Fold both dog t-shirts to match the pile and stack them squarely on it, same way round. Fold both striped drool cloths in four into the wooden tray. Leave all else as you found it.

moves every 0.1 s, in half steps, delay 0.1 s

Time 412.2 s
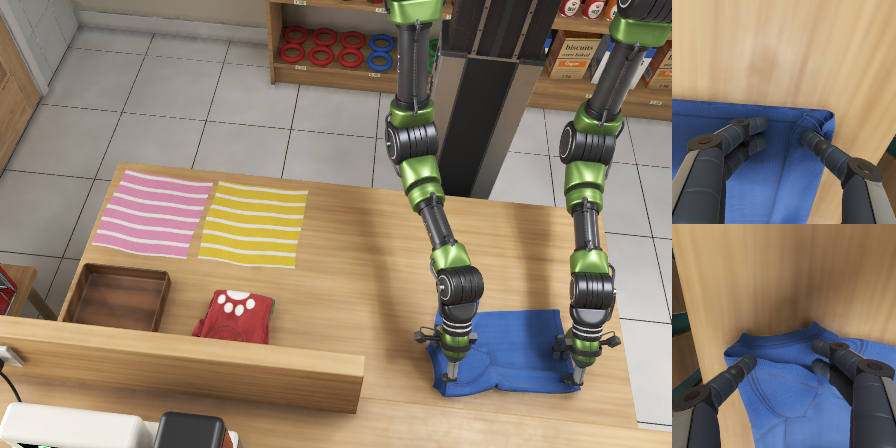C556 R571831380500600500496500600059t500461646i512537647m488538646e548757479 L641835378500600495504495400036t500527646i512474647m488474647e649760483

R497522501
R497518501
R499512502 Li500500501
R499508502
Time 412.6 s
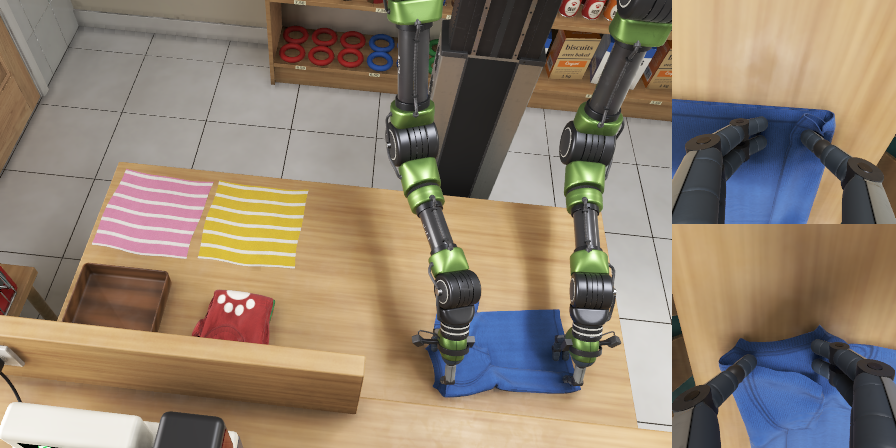C556 R570834379500600500496500600059t500461646i512537647m488538646e548756478 L641835378500600495504495400036t500527646i512474646m488474647e649760483

hold
R497500501
R495500502t500499500i500501500m500501500
R492500503
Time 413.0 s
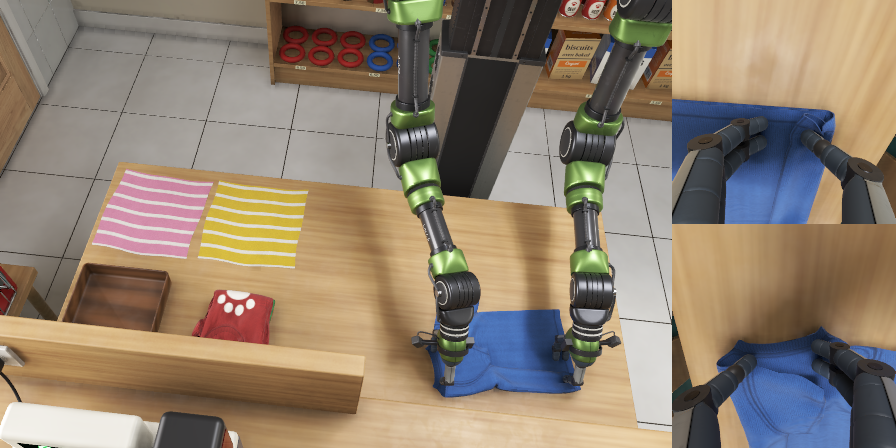C556 R570835379500600500496500600060t500461646i512538647m488538646e549756478 L641835378500600495504495400036t500527646i512474647m488474647e649760483

R489500503500498500500t500498500i500502500m500502500
R485500503t500498500i500502500
R482500504t500497500i500503500m500502500
R479500505500498500500i500503500 Li500500499m500500499
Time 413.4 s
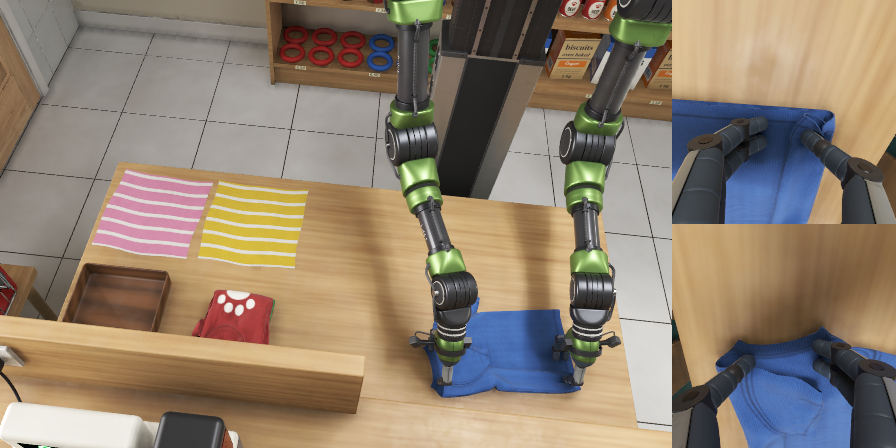C556 R568835379500600500496500600062t500460645i512539647m488539646e548756478 L641835378500600495504495400036t500527646i512474647m488474647e649760483

R481500506t500497500i500503500m500502500
R482500504500498500500i500503500
R484500505500498500500 Lm500500501
R487500502 Li500500501m500500501
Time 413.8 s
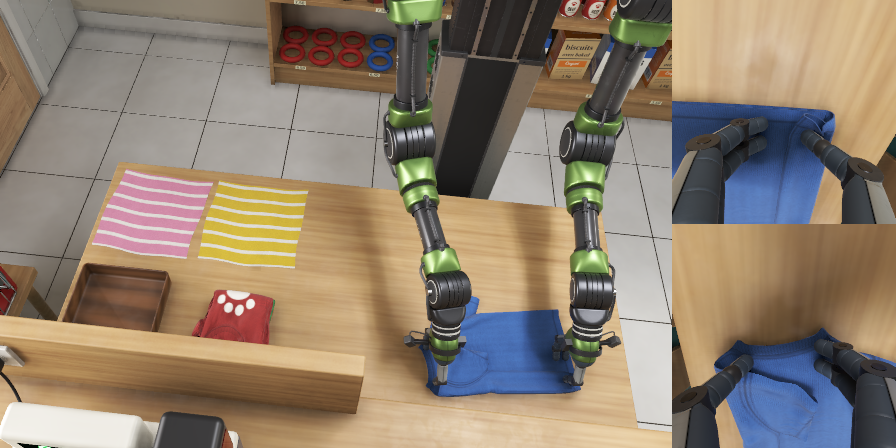C556 R566835380500600500495500600066t500457645i512541646m488540646e547757479 L641835378500600495504495400036t500527646i512474646m488474646e649760483

R489500503500498500500i500502500
Rm500501501
Ri500501500
Rt500501500
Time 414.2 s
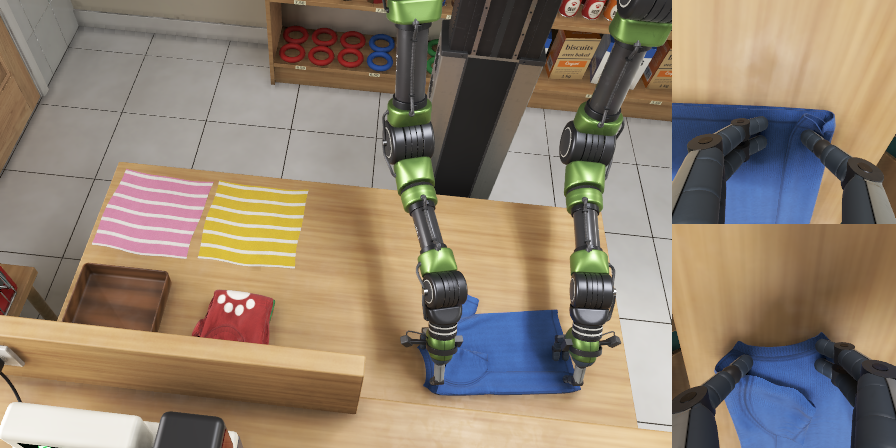C556 R564835380500600500494500600068t500457645i512542646m488541647e547757480 L641835378500600495504495400036t500527646i512474647m488474647e649760483

hold
Ri500500501
hold
R499498502i500499500 Li500499500
R499494502 L499494502
R499488502 L499488502
R499476502m500500499 L501478503
R500464500 L501468503
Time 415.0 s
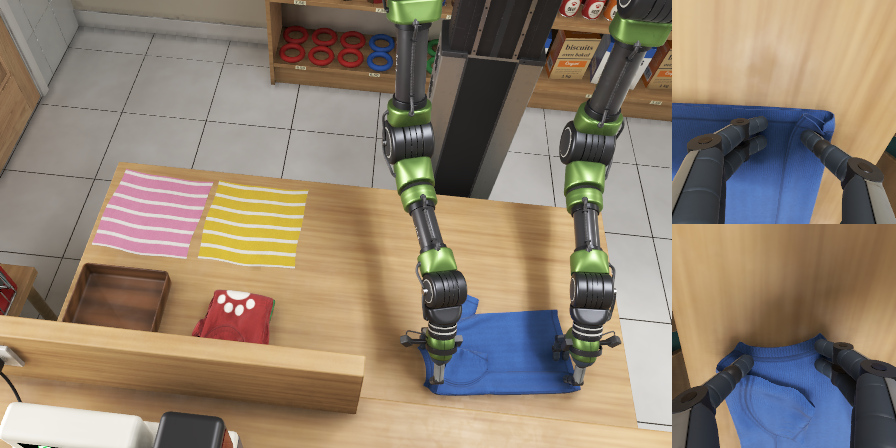C556 R564835380500600500494500600066t500458645i512541647m488541647e546757480 L641834378500600495504495400036t500527646i512474647m488474647e649760483

R501458503 L501462503
R501456503 L499460502
R501462503 L499466502
R501468503 L499474502
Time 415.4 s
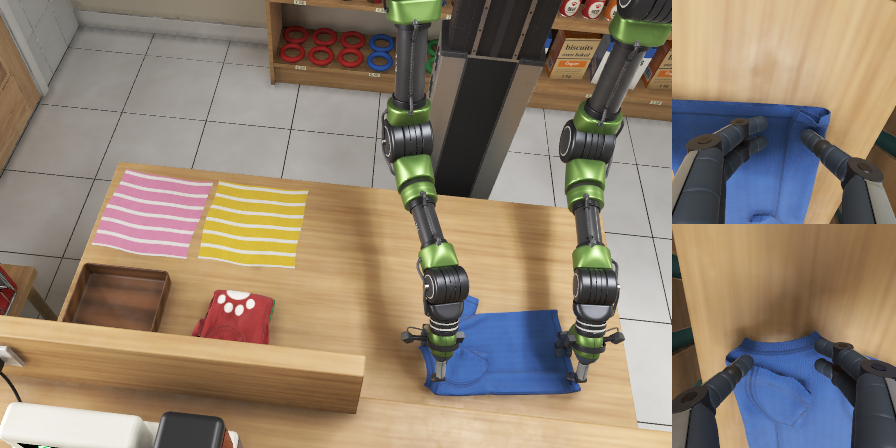C556 R564829380500600500494500600066t500458645i512541647m488541646e546757481 L641829379500600495504495400036t500527646i512474647m488474647e649760484

R502478505 L499482506
R505486512t500501500i500499500m500499500 L499490511i500501500
R508492523t500505500i500496500m500496500 L498496517
R515494533500502500500t500503500i500497500m500497500 L498498526t500499500m500501500
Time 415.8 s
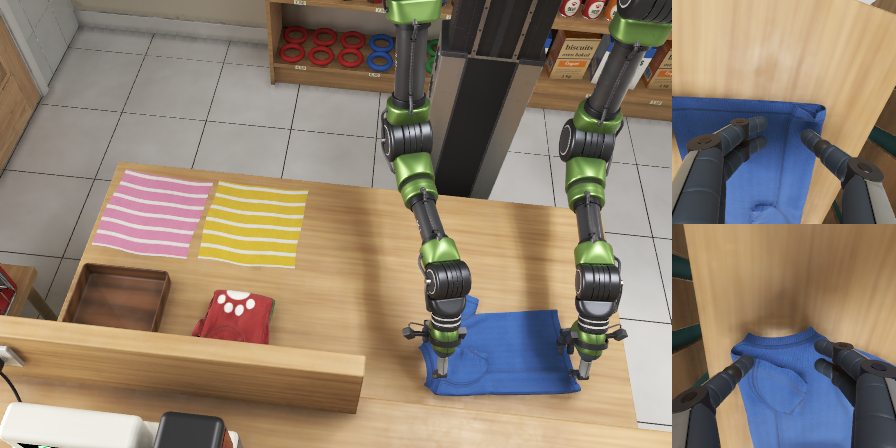C556 R564825381500600500494500600066t500458645i512541647m488541646e546758482 L641826379500600495504495400036t500527646i512474647m488474647e650761485

R519494546t500507499i500495499m500495500 L499500536502500501500
R523496555500504500500t500503500i500497500m500497500 L497498544i500501500
R527496564t500505500i500496500m500496500 L496498550502498501500t500499500
R532496573500504500500t500510498i500492499m500492499 L497500557503498499500m500501500
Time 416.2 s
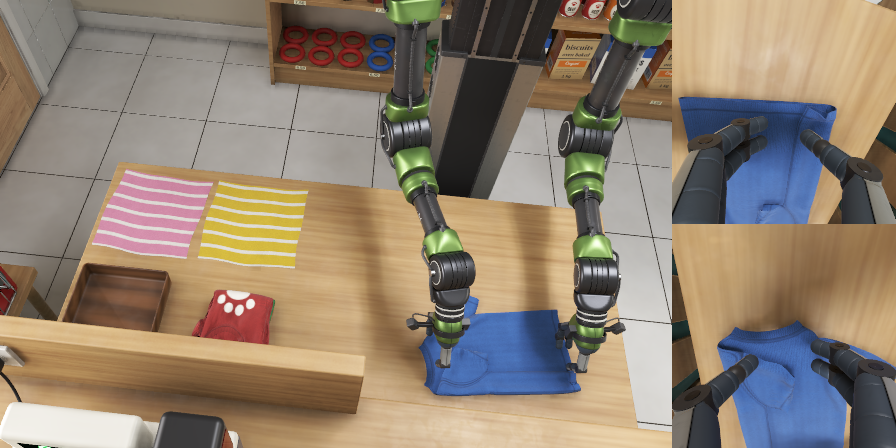C556 R567825386500600500495500600056t500464645i512537646m488536646e546759488 L641826383500600496504496400035t500526646i512475647m488475647e650761489

R533496579500504500500t500502500i500499500m500499500 L498500560503498499500t500499500i500501500
R536496582500504500500t500507499i500494500m500494500 L497500562503498499500
R536498582500504500500t500498501i500499501m500499501 L496500563t500496499i500504499m500503499
R538498583500504500500t500504500i500496500m500496500 L496498563502498501500t500499500i500501500m500501500
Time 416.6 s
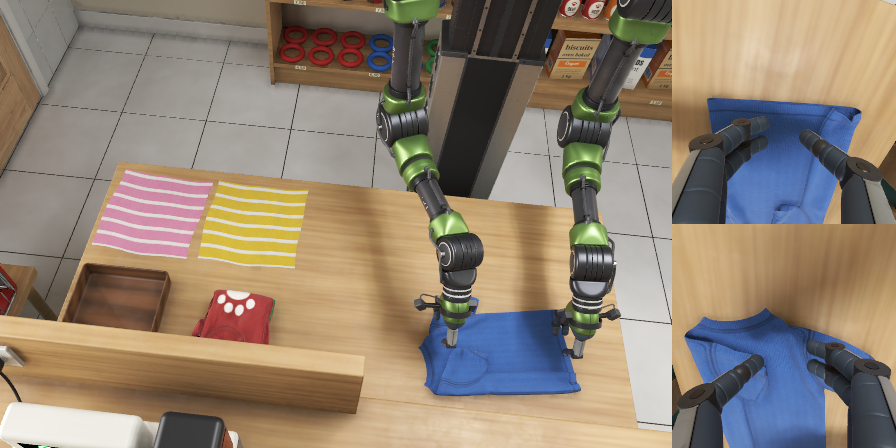C556 R572824397500600500497500600045t500470645i512532646m488532646e544760497 L640826392500600497505497400033t500525645i512476647m488476647e651761496

R536498582501504498500t500499501i500498500m500498500 L496500563504498502500t500496499i500503499m500503499
R535498579501504498500t500504499i500496499m500496499 L497500562t500501500i500500501m500499500
R532498576500504500500t500501500i500497500m500497500 L497500557504498500500t500500501i500501500m500501500
R529498569500504500500t500505500i500497500m500497500 L497498553t500501501
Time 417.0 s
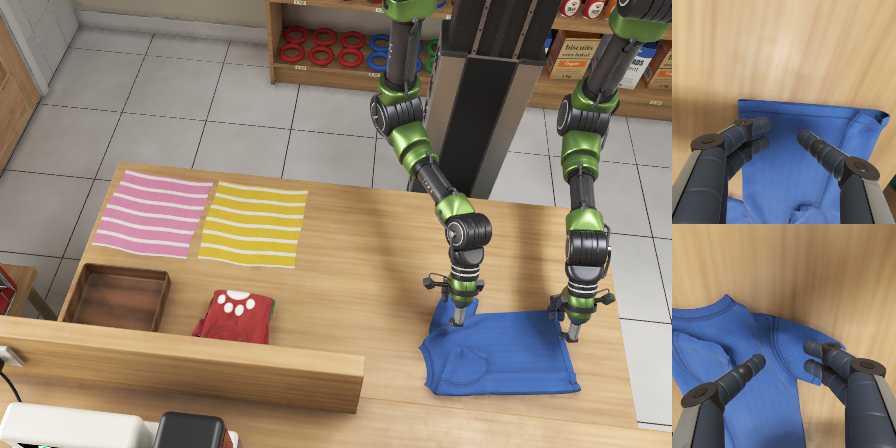C556 R577824410500600500499500600040t500471645i512528646m488528646e541761506 L640826401500600498506498400028t500523645i512478646m488478646e652761505

R526498561t500501501 L497500548
R522500552t500504500i500497500m500497500 L499498540t500499500m500499500
R518498539500502500500t500499501i500499501m500499501 L499500531m500500501
R513500527 L498498521
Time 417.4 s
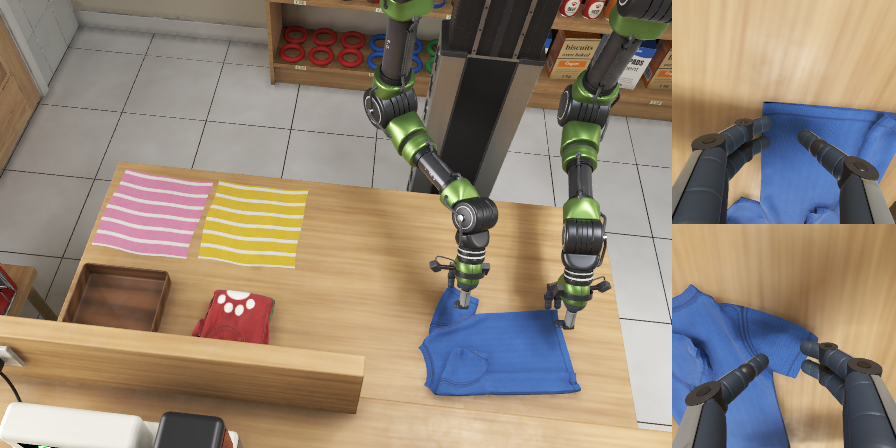C556 R582824420500600500500500600034t500475645i512525646m488525646e538761512 L639826409500600500507500400029t500523646i512478647m488478646e654760511

R507498517 Lm500501500
hold
L500500504
hold
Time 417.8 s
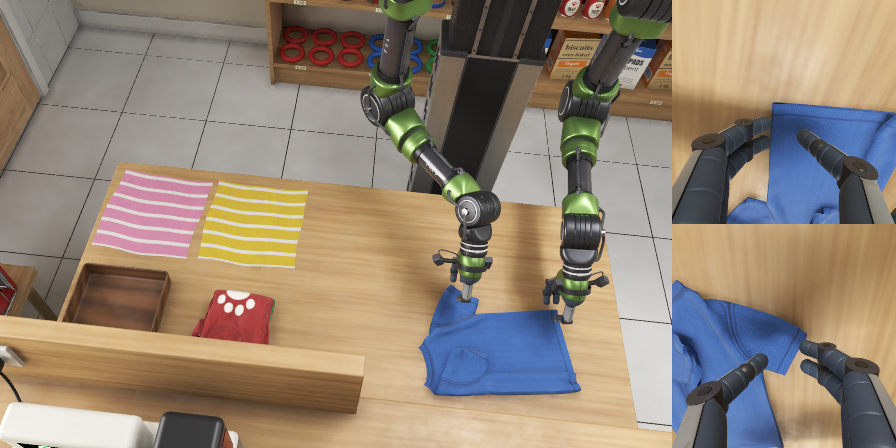C556 R583824423500600500501500600034t500474646i512525647m488525647e537761513 L639826411500600500507500400028t500523646i512478646m488478647e654759513

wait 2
R503504504t500501500i500499500m500499500 L499502502
R503510506500498500500t500502499 L498506504
R508518511500494500500t500502500i500498500m500498500 L498512504500502500500
R510524512500492500500t500501500 L499518506500504500500
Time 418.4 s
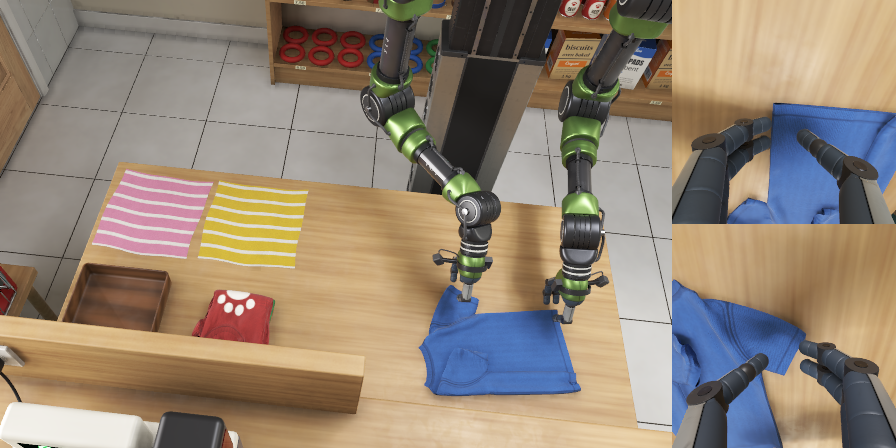C556 R583824423500600500501500600033t500475646i512525647m488524647e537761513 L639827412500600500507500400028t500523646i512478646m488478646e654759513

R509528514501492498500t500504499i500496499m500496499 L499520506500506500500
R508528511t500501500i500499500m500499500 L499522506
R504526509500496500500 L499520506
R503524506 L500518504
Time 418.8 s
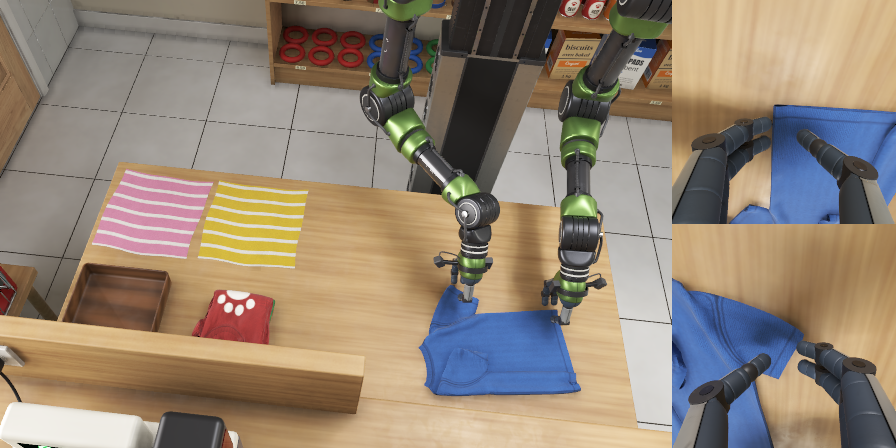C556 R585828425500600500497500600027t500477645i512522647m488522646e537761514 L639830412500600500505500400028t500523646i512478646m488478646e654759513

R502522505 L500516504
R502520505 L499516502
R503518504 L499516502
R501518503 L499516502
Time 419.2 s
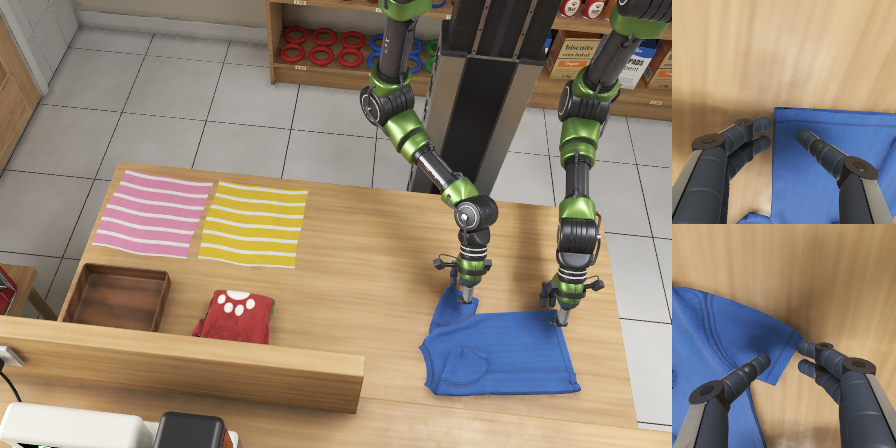C556 R585832426500600500496500600029t500477646i512522647m488522647e537761513 L639833413500600500504500400028t500523646i512478646m488478646e654759513

R501516503 L499512502
R501514503 L499510502
R501510503 L501508503
R499508502t500501500i500499500m500499500 L501506503t500499500
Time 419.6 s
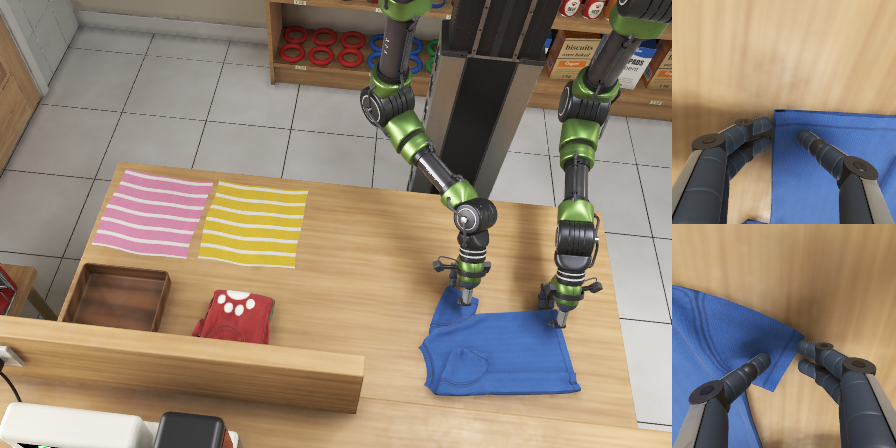C556 R585835426500600500496500600029t500477646i512522647m488522647e537761513 L639835413500600500504500400028t500523646i512478646m488478646e654759513

R498506499t500505499i500496499m500496499 L500506500t500495498i500503499m500503499
R499506497t500510497i500492498m500492498 L499506497t500497500i500503500m500503500
R500506496t500516494i500487496m500487496 L500506496t500496499i500503499m500503499
R499506493t500519492i500485495m500485495 L501504494t500490497i500508498m500508498
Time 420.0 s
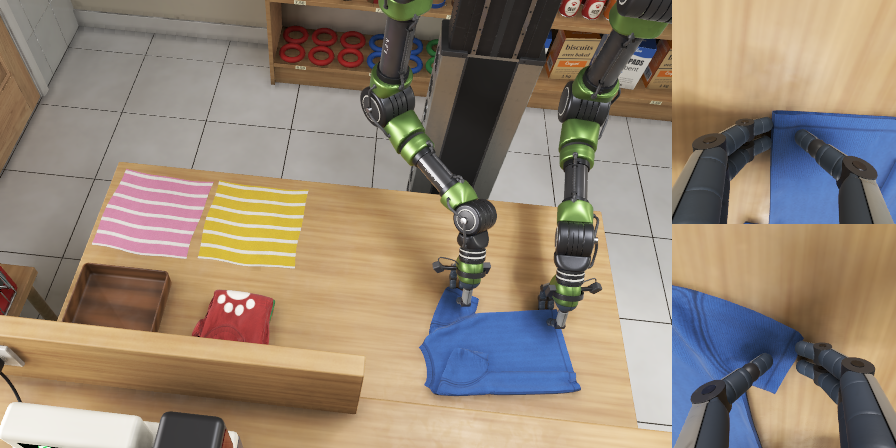C556 R585836426500600500496500600021t500481645i512519646m488519646e537761513 L639836412500600499504499400023t500520645i512480646m488480646e654759512

R500504491t500515494i500487496m500487496 L501504494t500482493i500514495m500514495
R500502491 L501504494t500483492i500514495m500514495
R499500493t500505499i500494499 L501502494t500487494i500511496m500511496
R499500493t500506498i500493498m500494498 L499500493t500492497i500508498m500508498
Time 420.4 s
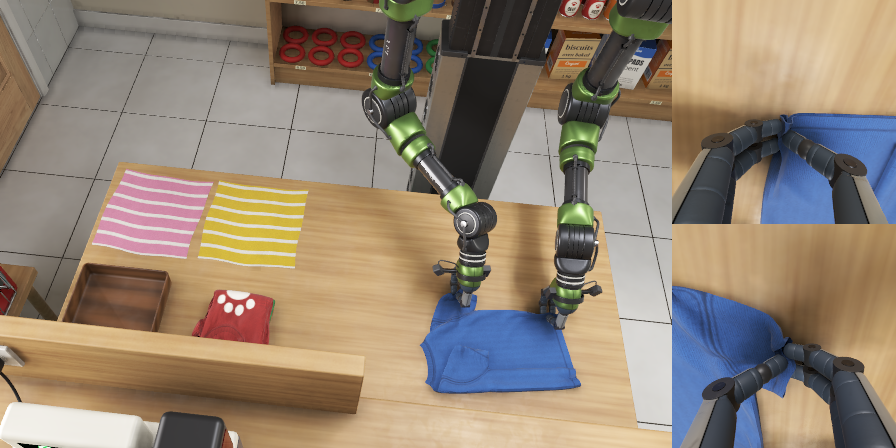C556 R586836424500600500496500600000t500495639i512508643m488507643e538761512 L639836411500600500504500400000t500505639i512491643m488491643e654760511

R499500493i500492498 L499500493
R499500493t500508497i500491497m500492497 L499498493t500492497m500508497
R499502493t500509496i500490497 L499500493t500491496i500508497m500509497
R500502491m500491497 L499500493i500509497m500510497
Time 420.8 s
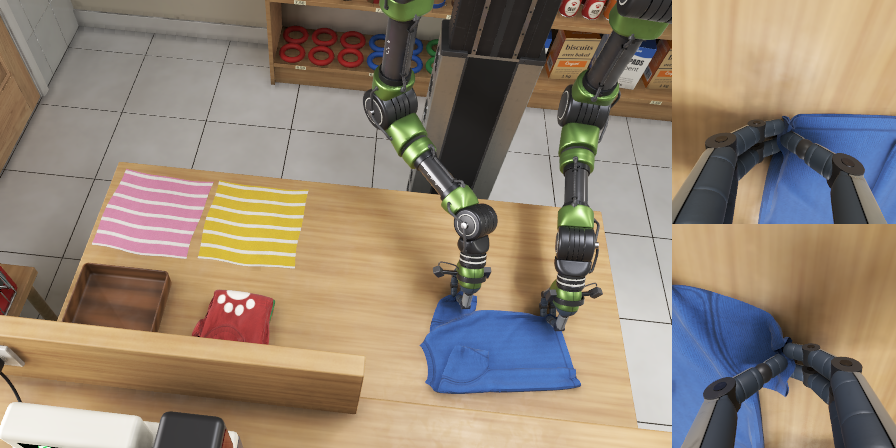C556 R586836423500600500496500600000t500495640i512508644m488507643e539761511 L639836410500600500504500400000t500505640i512492643m488491644e654760510

R500502491t500510495i500490496 L500500491t500490496
R500502491 Lm500510496
R500502491i500489496m500491496 L502502492t500489495i500509496m500510496
L501502494i500510496m500511496
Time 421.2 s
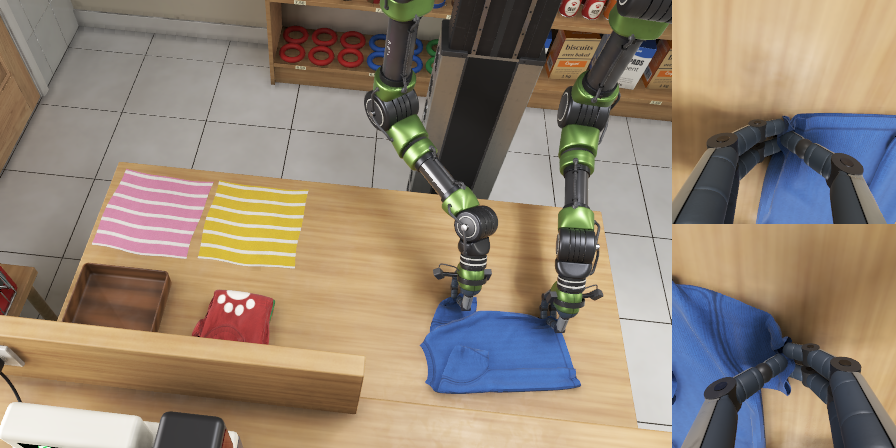C556 R586836422500600500496500600000t500495641i512508644m488506644e539761510 L639836409500600500504500400000t500505641i512492644m488492644e653760509

R500502496
Lt500489495
Rt500511495
L500502500m500512495
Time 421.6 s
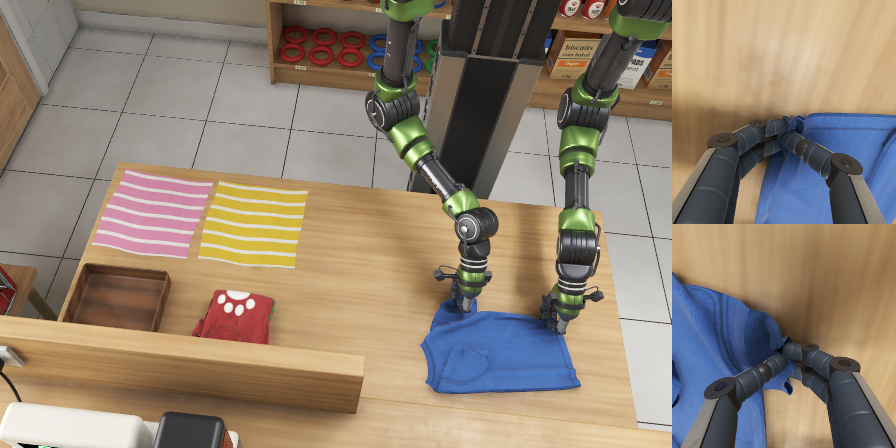C556 R586836421499600500496500600000t500495641i512507644m488506644e540761509 L639836408500600500504500400000t500505641i512492644m488492645e653760508

Lt500488494i500511495
Rm500490496
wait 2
R499500502 L500500500
R499494502501500498500 L500498500503500499500
R497484501503500499500i500488495 L500494500
R497474501 L502490501504500500500
R497466501504500500500t500512494 L502486501504500500500
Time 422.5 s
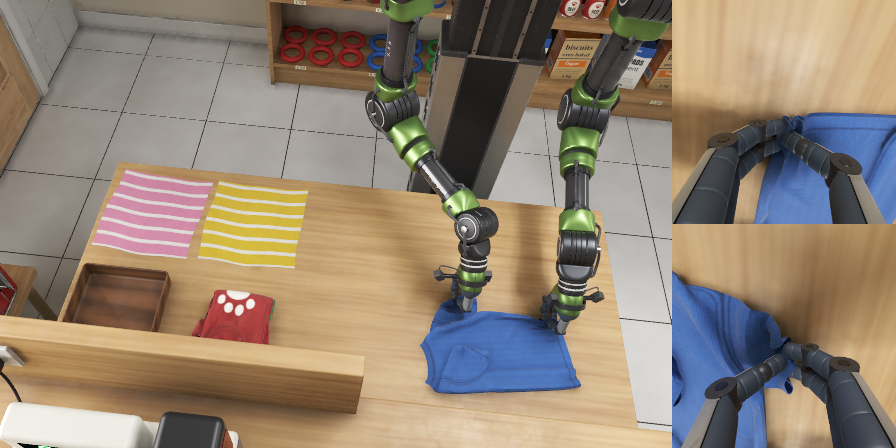C556 R586835420500600501496499600000t500495641i512507645m488506644e540761509 L639836408500600501504501400000t500505641i512492644m488492645e653760508

R497460501504500500500m500490495 L502484501506500501500
R497460501507500499500 L501482503
R496462498507500499500 L500482500506500501500
R497466496509500500500 L500484500507500499500
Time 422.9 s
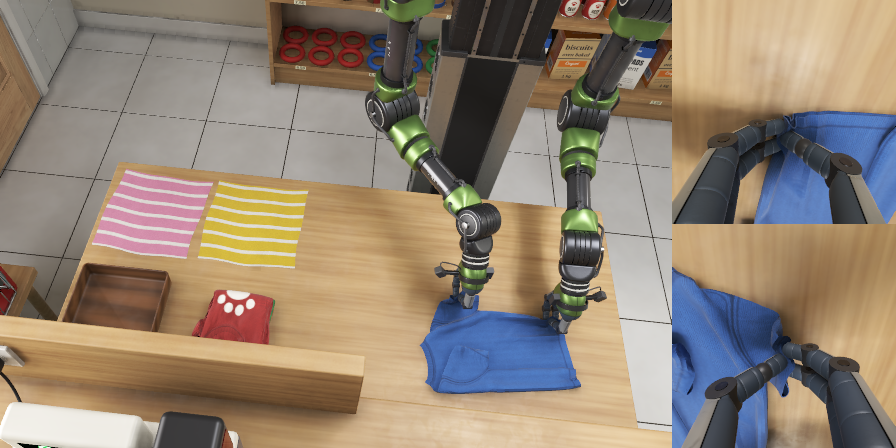C556 R585829420500600503496497600000t500495641i512507645m488506644e540761509 L639834408500600504504504400000t500505641i512492644m488492645e653760507

R498466490509500500500 L501486498509500500500
R499468484511500501500 L501488498509500500500
R500468478511500501500 L500488496511498501500
R500468470513500500500 L500488496512498499500
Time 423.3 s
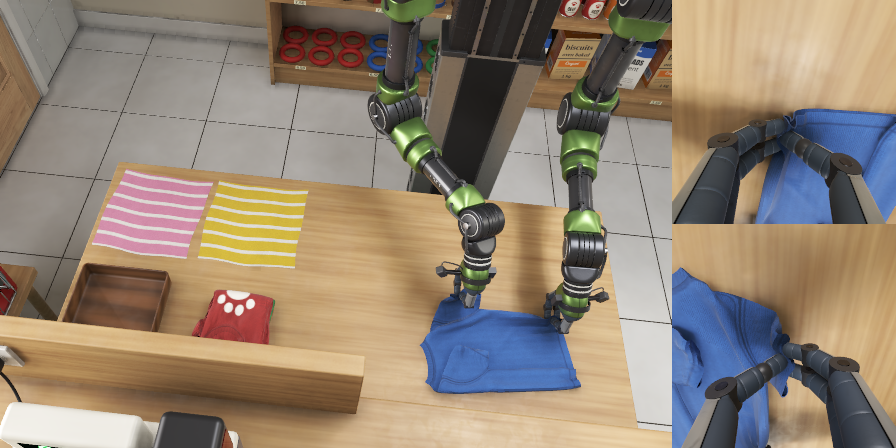C556 R585824419500600508496492600000t500495641i512507645m488506644e541761507 L639832407499600508504508400000t500505641i512492644m488492645e652761505

R500468466515500501500 L501486494513496500500
R498468461516500499500 L502488492513496500500
R497470458515500501500 L501488489513496500500
R499472459515500501500 L501488489513496500500
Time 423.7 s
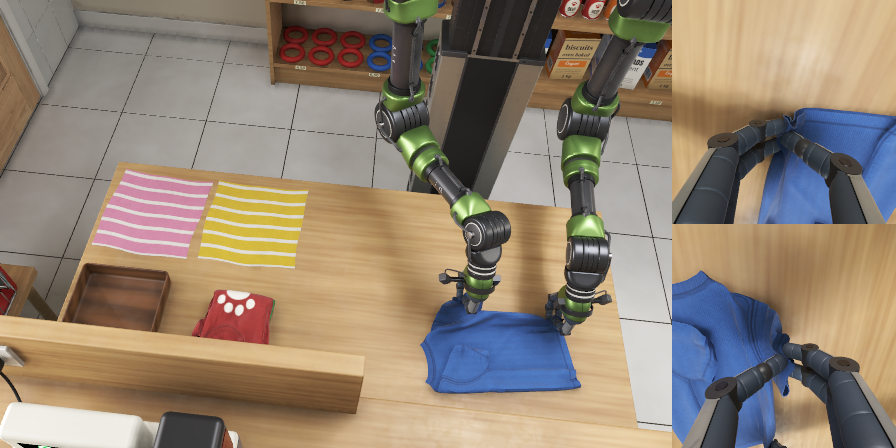C556 R585820414500599516497484599000t500495641i512507645m488506644e545761500 L639830406499599515506515401000t500505641i512492644m488492645e652761501

R499474459515500501500 L500488491513496500500
R499478463513500500500 L499490493511496501500
R499480468512500499500 L498492495509496500500
R497484476509500500500 L500494496506498501500
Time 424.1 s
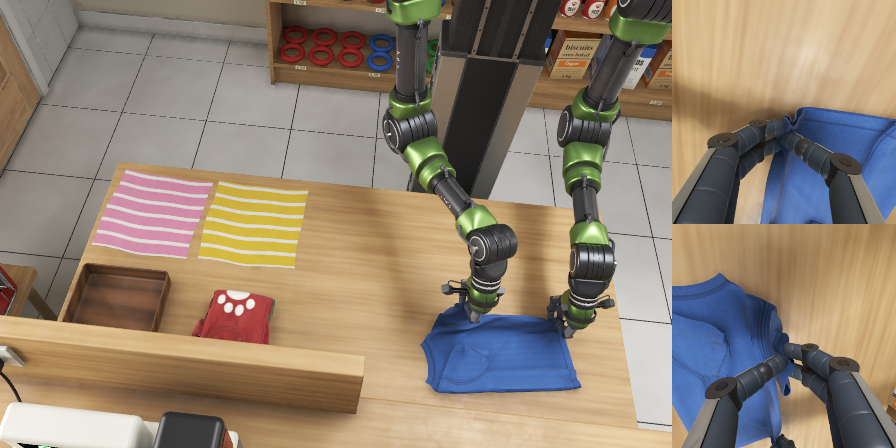C556 R585816407499597524497476597000t500495641i512507645m488506644e548759491 L640829405498598521508521403000t500505641i512492644m488492645e651761496

R498488483 L499494497504498500500
hold
L500498500
R500498500
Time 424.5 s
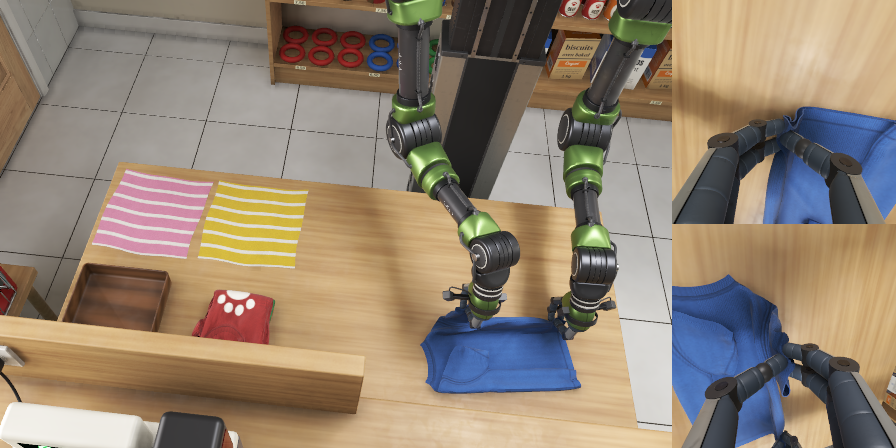C556 R585814404499596527497473596000t500495641i512507645m488506644e550758486 L640828404498597524509524403000t500505641i512492644m488492645e650761493

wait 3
R499500497503500499500 L499500502502500501500
R499500493 L500500500
R499502486504500500500 L499500497506500501500
R500502479504500500500 L500500496509500500500
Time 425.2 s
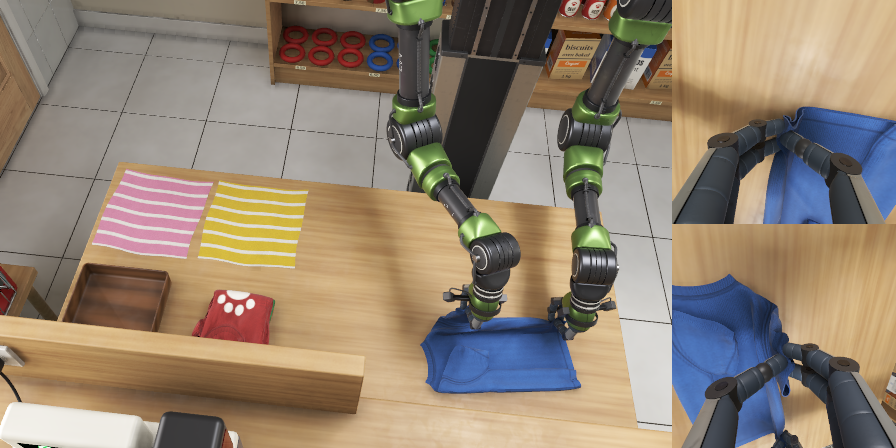C556 R585814404499596528497472596000t500495641i512507645m488506644e551758485 L640828404498597524509525403000t500505641i512492644m488492645e650761493

R500504470506500501500 L499500493511498501500
R498504465509500500500 L500502491511498501500
R500506462509500500500 L501502489512498502500
R498506461509500500500 L501502489513498500500
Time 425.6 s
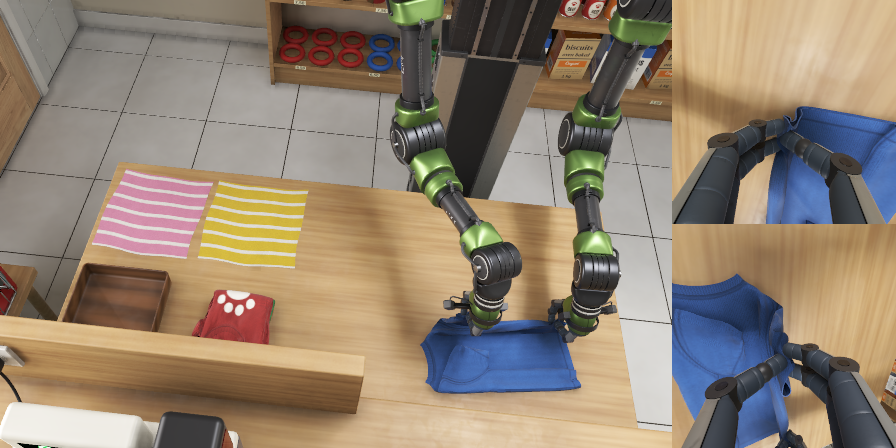C556 R585815400499595531497469595000t500495641i512507645m488506644e552756480 L640828403497596529509529405000t500505641i512492644m488492645e650761489

R500508462509500500500 L500504491513498500500
R499508463509500500500 L500504491512498499500
R500510466509500500500 L499504493511500501500
R499512468507500499500 L500504491511500501500
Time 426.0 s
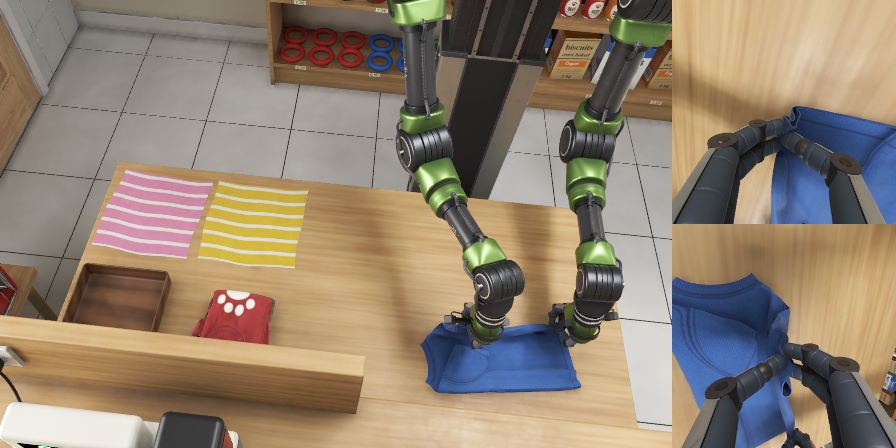C556 R585817394499593536497464593000t500495641i512507645m488506644e554753471 L640829401496593536510536407000t500505641i512492644m488492645e649760483

R501516469507500499500 L499504493511500501500
R499518468507502499500 L498506490511498501500
R499522468507502499500 L500506491511498501500
R499524468506504501500 L500508491511498501500
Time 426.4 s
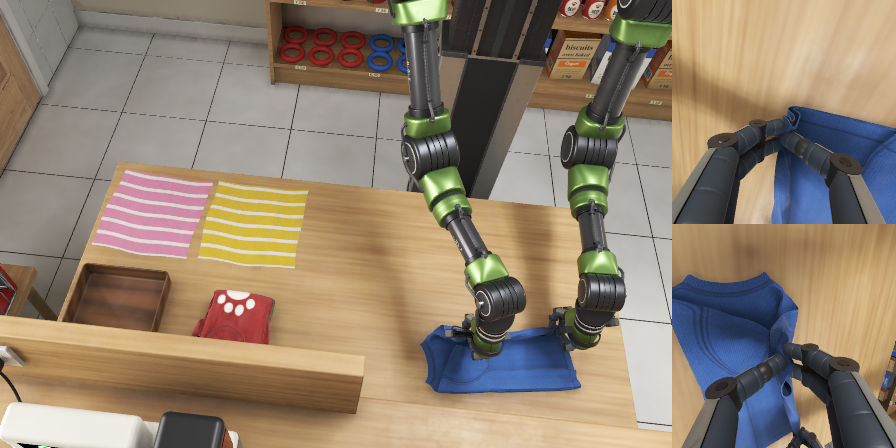C556 R585819389499592540497460591000t500495641i512507645m488506644e556749463 L640830400496591541510541409000t500504641i512492644m488492645e649760478

R501526469506502501500 L500506491511498501500
R501526471506502501500 L499508493511498501500
R501524473506502501500 L499506493
R500520478504504500500 L500506496506500501500
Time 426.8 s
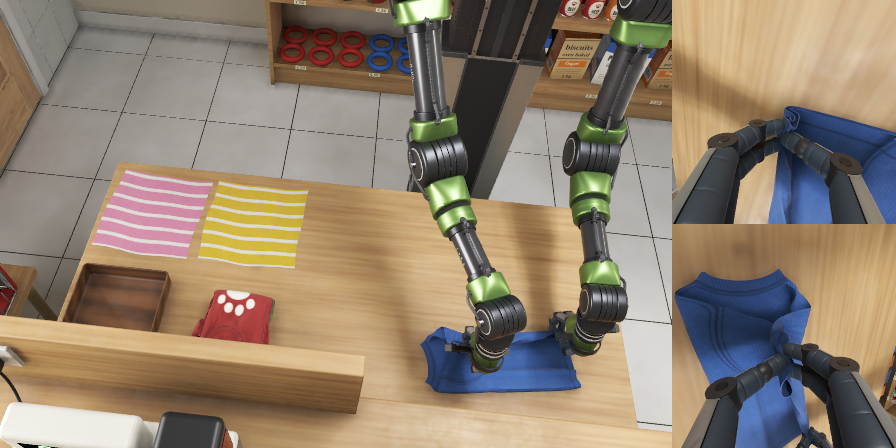C556 R585823383499590544498456590000t500495641i512507645m488506644e559743454 L640831398494588546511547412000t500504641i512492644m488492645e649758473

R499514484e511466454 L499502497504500500500
R498510490503502499500e507474465 L500502500504500500500
hold
hold
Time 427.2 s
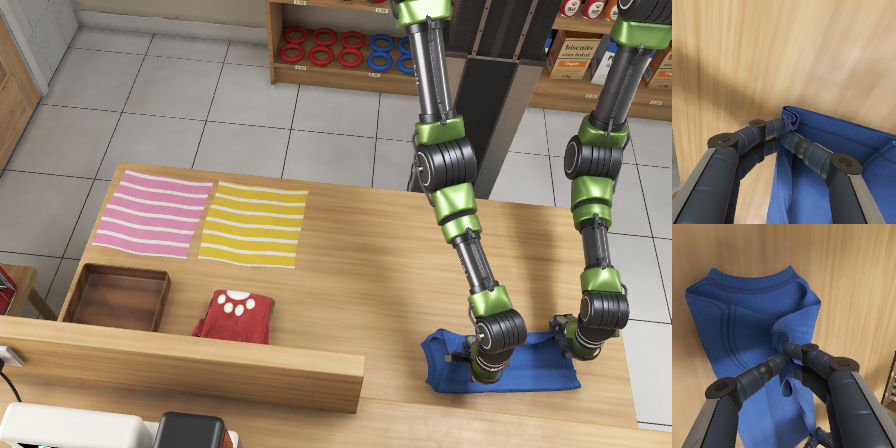C556 R585826380499589546500454589000t500495641i512507645m488506644e560737447 L640832397494587549511550414000t500504641i512492644m488492645e649758470

hold
hold
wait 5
R499498502498500499500
R498500499496502500500
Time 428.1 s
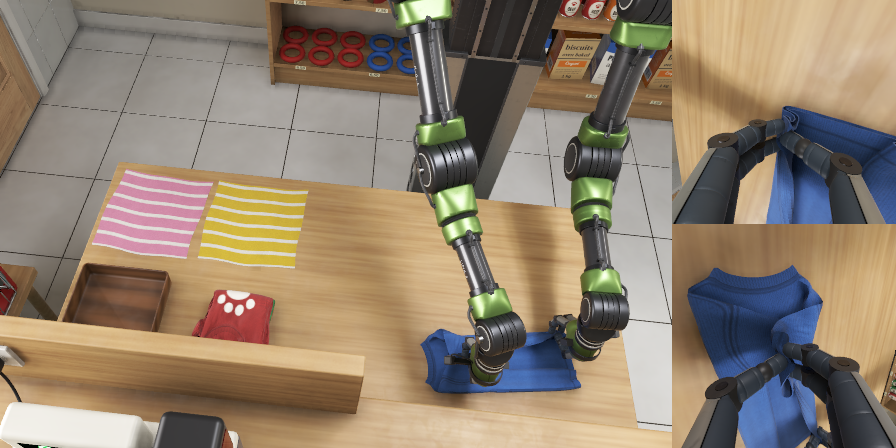C556 R585827380500588547500453588000t500495641i512507645m488506644e561736446 L640832397494587550511550414000t500504641i512492644m488492645e649758470

R501502494493502501500 L500498500
R501504489491502500500
R503506486488502501500 L498498499
R503508486487504500500
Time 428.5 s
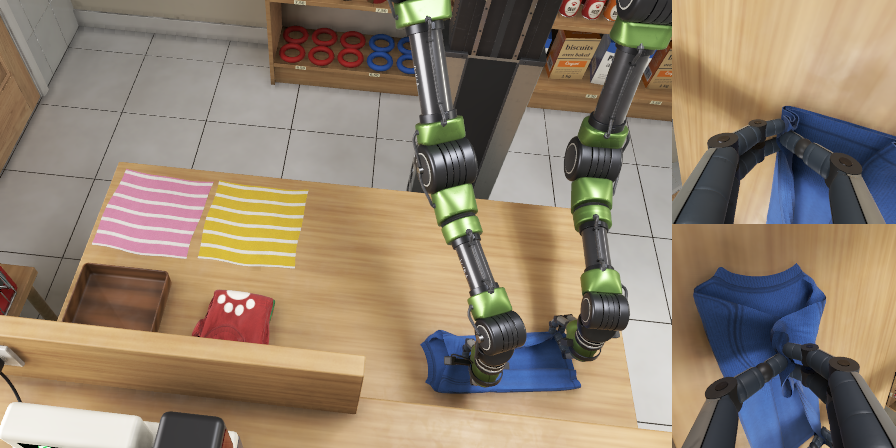C556 R585827378500590544501456590000t500495641i512507645m488506644e561737447 L640832397494587550511550414000t500504641i512492644m488492645e649758470

R503508486484504501500
R503508486485504499500 L500498500
R501506489488502501500
R501504494491502500500
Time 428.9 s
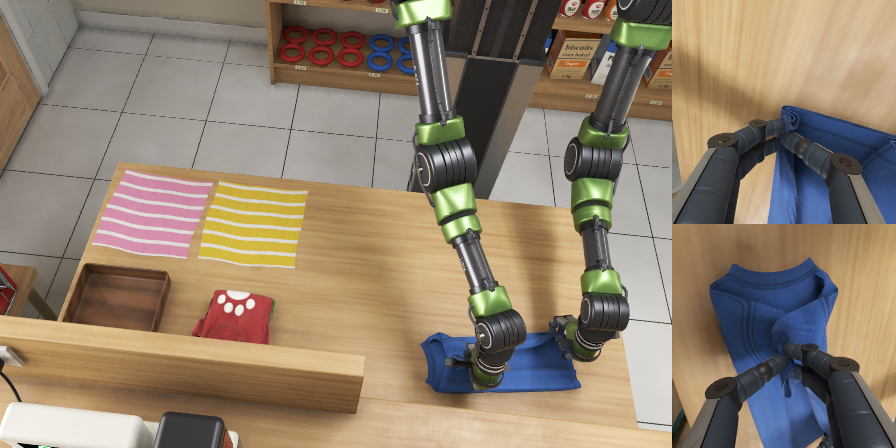C556 R586829376501593537502463593000t500495641i512507645m488506644e560738448 L640832397494587550511550414000t500504641i512492644m488492645e649758469

R502502496
hold
hold
hold
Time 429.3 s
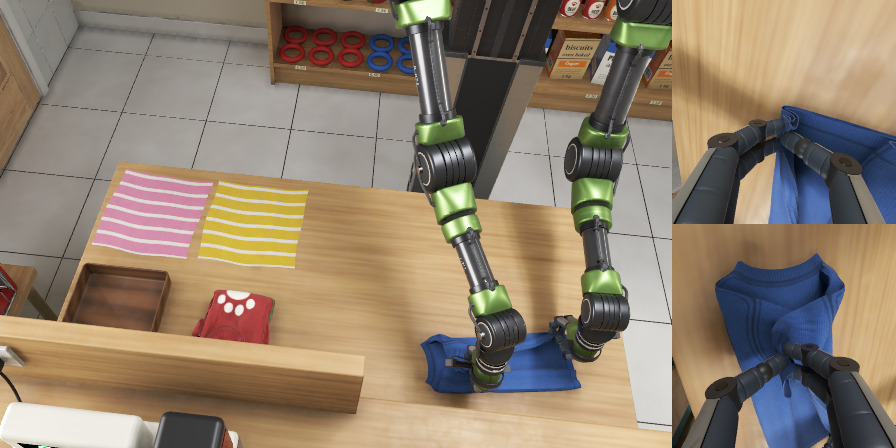C556 R586829375501594534503466594000t500495641i512507645m488506644e561739449 L640832397494587550511550414000t500504641i512492644m488492645e649758469

hold
hold
hold
L496498503
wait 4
R497498501497500501500 L500498500496500500500
R497498501493500501500 L500498500491500500500
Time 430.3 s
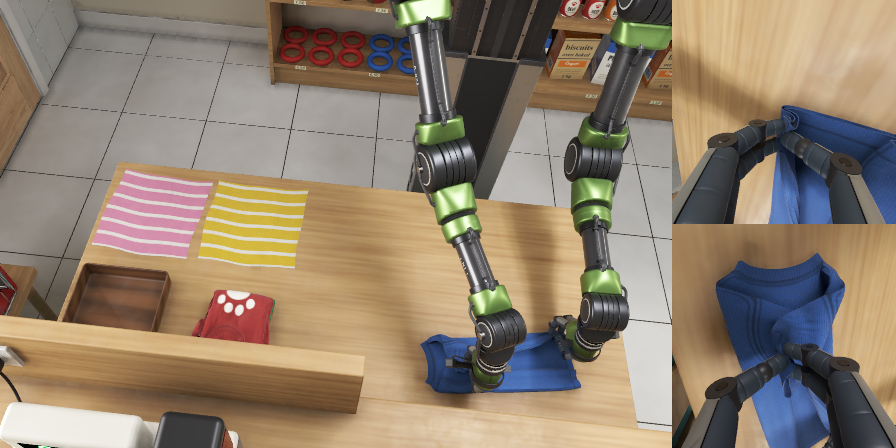C556 R586829374501594534503466594000t500495641i512507645m488506644e561739448 L640832397494587550511550414000t500504641i512492644m488492645e648758469

R498498499488500501500t500507497i500492497m500493497 L501498498485500499500t500493497i500507497m500509496
R499496497484500501500t500496502i500501500m500503501 L500498496479500498500t500504502i500498501m500499500
R498496495479500500500t500489504i500507502m500509502 L501496494472500497500t500511504i500493502m500494502
R497496492475500500500t500488504i500509502m500510502 L500496491466500496500t500513504i500491502m500492502
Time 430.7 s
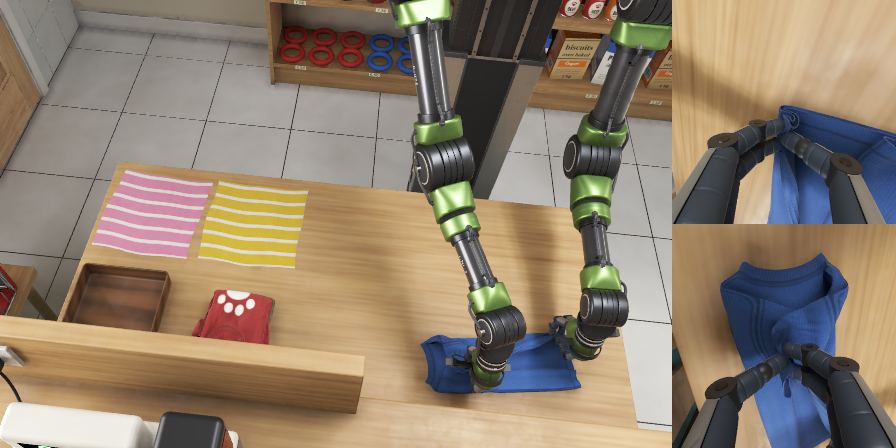C556 R586829374501595530503470595000t500494642i512508645m488506645e560741451 L640832396494589544511545411000t500505642i512492645m488491645e649759472

R497496492472500501500t500487503i500511502m500511502 L500496491464500495500t500514503i500490502m500490502
R497496492470500500500t500494501i500506501m500505501 L501494489464500495500t500506501i500495501m500495501
R497494492472500501500t500494500i500507500m500506500 L500494491466500496500t500506500i500494500m500494500
R497496492475500500500t500497500i500503500 L500494491468500497500t500503500
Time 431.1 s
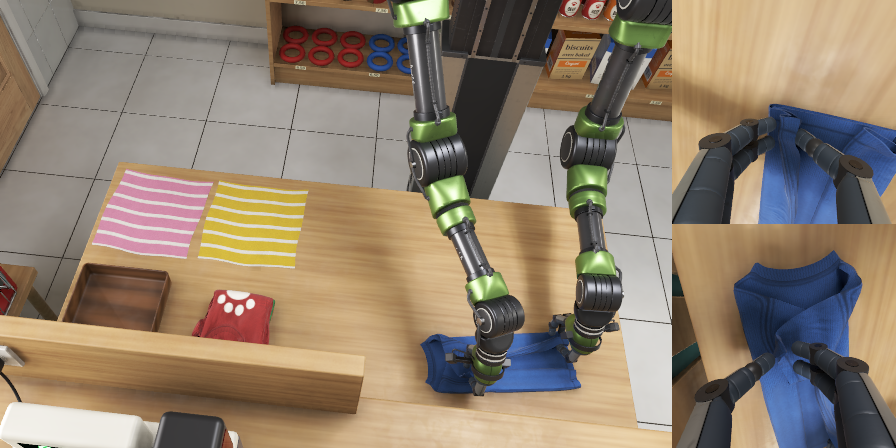C556 R586829372500599517503483599020t500481646i512518647m488518647e558746458 L640832394497596528512528405020t500520646i512482647m488483647e649761481

R498496495481500501500t500496500i500504500m500505500 L499494493474500498500t500504500i500495500m500495500
R499496497487500500500m500503500 L500494496480500499500i500497500m500497500
L501496498488500498500
R500498500 L500498500
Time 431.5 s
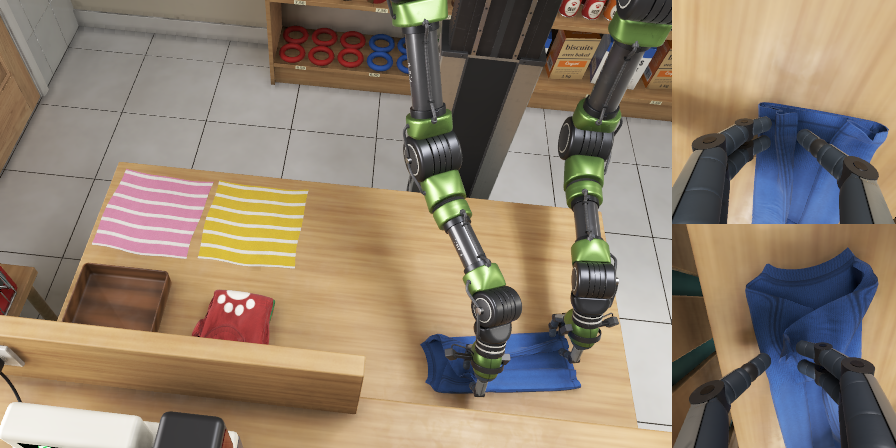C556 R586829370500600505503495600029t500476646i512522647m488522647e557749464 L640831392498599513512514402029t500524646i512478647m488478647e650761487

hold
hold
hold
R498490504 L499492502500496500500t500501500i500499500m500498500
R498482504 L499486502500494500500t500504500i500496500m500496500
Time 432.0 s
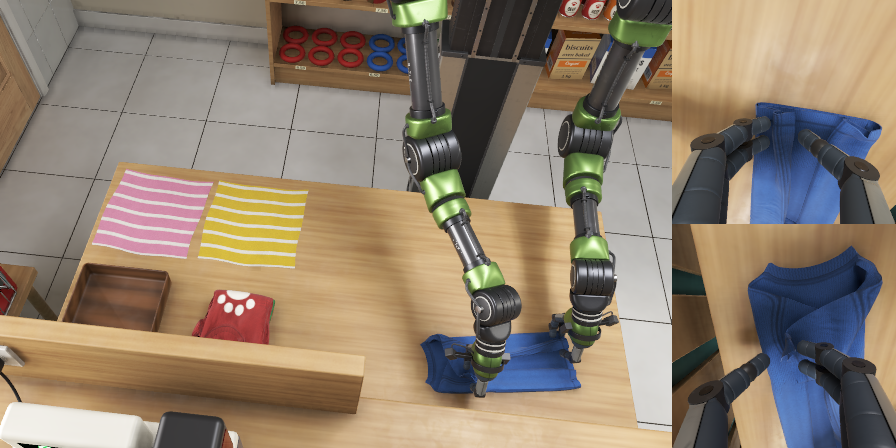C556 R586829370500600504503496600030t500476646i512523647m488523647e557750464 L641831392499599510512511401030t500524646i512477647m488477647e650761489

R497468505 L499476502500488500500i500496500m500496500
R495460506 L499468502500482500500
R494456508 L499468502500478500500t500505500i500495500m500495500
R492458511 L499472502500476500500t500503500i500497500m500497500
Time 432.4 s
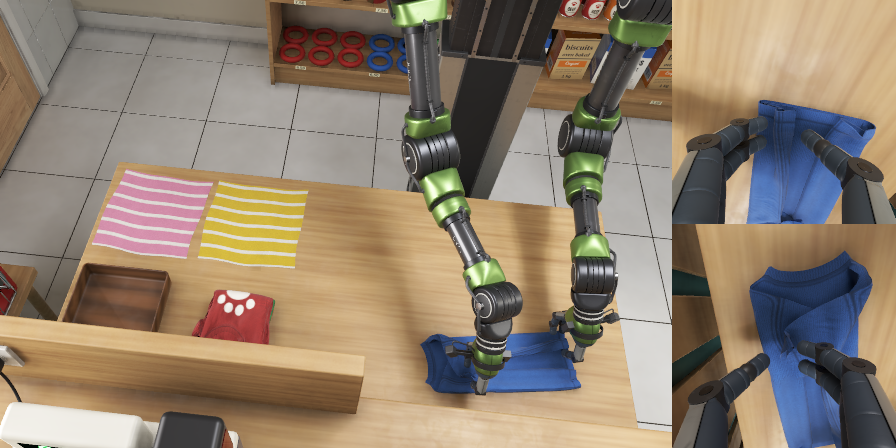C556 R586825370500600504503496600030t500476646i512523647m488523647e556751466 L640829392498599511517511402037t500528646i512474647m488473647e650761489

R488464514 L497480501500474500500t500506500i500494500m500494500
R483472516500502500500 L496486500500472500500t500503500i500497500m500497500
R475478518500504500500 L489492499500470500500t500506500i500494500m500494500
R466482523498506499500 L486494497498466499500t500503500i500497500m500497500
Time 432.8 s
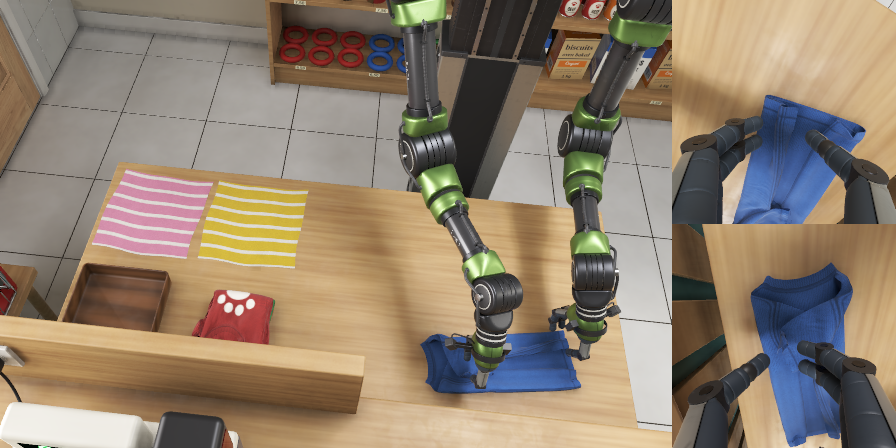C556 R584819372500600504503496600030t500476646i512523647m488523647e555752469 L640825392497599510530511405048t500533646i512468647m488468647e650761488

R456482529497506501500 L480496496498464499500t500507500i500493500m500493500
R449482532497508501500 L474496493498460499500t500503500i500497500m500497500
R442484537499510502500 L470496493498458499500t500507500i500493500m500493500
R437484539500512500500 L464496490498456499500t500503500i500496500m500496500
